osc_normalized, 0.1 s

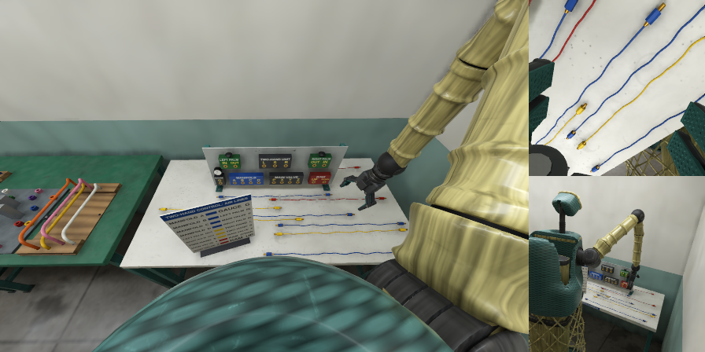R 449 -531 215, 12 17 -98, -98 -15 -14, 112. Base. Head -16 49. Camera 125 -23 874, 63 -18 -75, -28 -96 0

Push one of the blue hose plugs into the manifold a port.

[-0.047, -0.029, -0.082, -0.048, 0.030, -0.106, -1.00, 0.000, 0.000, 0.000, 0.000, 0.000]
